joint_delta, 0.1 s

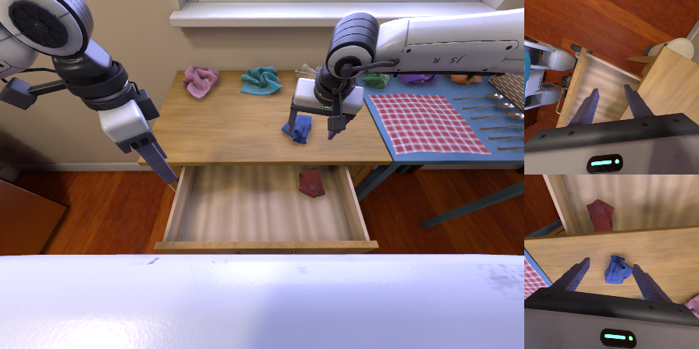R joints 103 34 -105 107 -101 76 -93, 514 -138 905, 33 -4 -94, 21 98 3, 102. L joints 88 54 -75 122 98 -102 13, 365 214 945, -3 0 -100, 83 56 -3, 61. Torso joints 319. Base. Head 0 58. Camera 139 0 1273, 53 0 -85, 0 -100 0

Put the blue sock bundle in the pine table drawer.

R489457510400511501492510
